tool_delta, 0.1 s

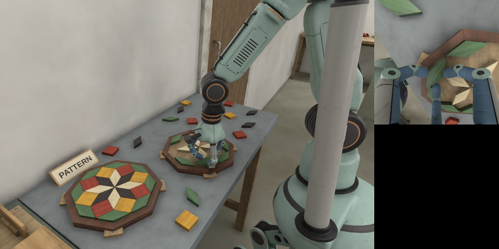R 83 485 626, 0 100 -1, -19 1 98, 32, tips 0 -26 133, 21 11 133, -20 12 133. Base. Camera 525, 2 49 87, 100 -3 0

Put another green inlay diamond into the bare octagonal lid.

R500501501500500500485t500505498i499497499m502496498 B500500500
